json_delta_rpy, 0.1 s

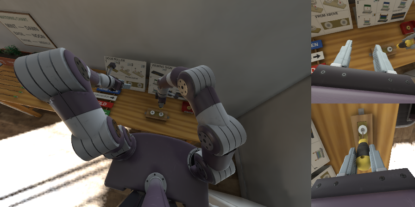R 406 52 226, 0 1 -100, -100 -8 0, 31. L 412 297 375, 61 -27 -75, -41 -91 0, 50. Base. Camera 9 15 884, 51 10 -86, 20 -98 0

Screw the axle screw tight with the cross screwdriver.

{"right": {"position": {"x": -0.4, "y": -0.5, "z": 0.0}, "rotation": {"roll": -0.1, "pitch": 0.5, "yaw": 11.7}, "grip": 0.23}}
